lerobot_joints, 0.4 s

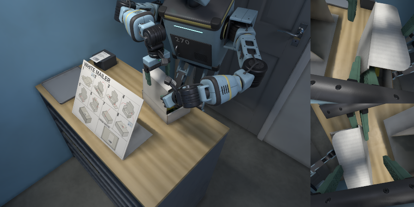R joints 137 4 -98 70 114 -89 -3, 527 33 236, -3 6 -100, 93 -37 -5, 94. L joints 113 30 -87 67 -41 81 -78, 558 84 167, -34 -72 -60, -92 37 8, 10. Torso joints 404. Base. Camera 1184 434 836, -60 -38 -71, -53 85 -2
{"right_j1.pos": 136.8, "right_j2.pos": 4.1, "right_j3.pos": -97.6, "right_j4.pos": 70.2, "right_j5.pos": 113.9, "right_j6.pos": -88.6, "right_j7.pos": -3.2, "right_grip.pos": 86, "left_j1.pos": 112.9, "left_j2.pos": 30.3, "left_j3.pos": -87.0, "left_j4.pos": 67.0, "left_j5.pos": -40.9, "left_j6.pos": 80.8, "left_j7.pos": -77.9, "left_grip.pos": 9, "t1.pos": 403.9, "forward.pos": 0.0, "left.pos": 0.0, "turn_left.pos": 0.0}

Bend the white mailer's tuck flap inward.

{"right_j1.pos": 137.1, "right_j2.pos": 4.5, "right_j3.pos": -100.8, "right_j4.pos": 77.8, "right_j5.pos": 111.2, "right_j6.pos": -86.6, "right_j7.pos": 2.3, "right_grip.pos": 94, "left_j1.pos": 112.7, "left_j2.pos": 30.0, "left_j3.pos": -87.7, "left_j4.pos": 66.7, "left_j5.pos": -41.4, "left_j6.pos": 80.7, "left_j7.pos": -77.4, "left_grip.pos": 5, "t1.pos": 404.6, "forward.pos": -0.1, "left.pos": 0.1, "turn_left.pos": 0.0}
